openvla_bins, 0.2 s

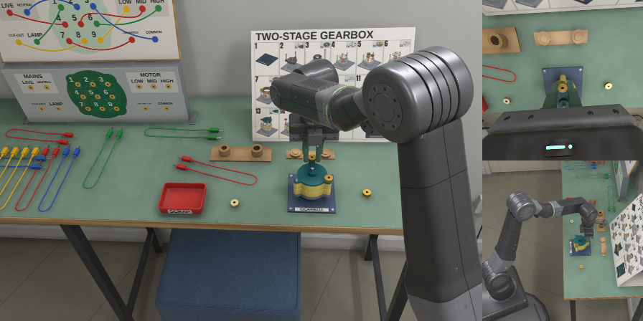R 173 -10 1069, 8 69 72, 100 -2 -9, 18. Base. Camera 861, -8 -70 -71

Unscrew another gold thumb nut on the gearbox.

128 128 128 128 125 125 77 128 128 128
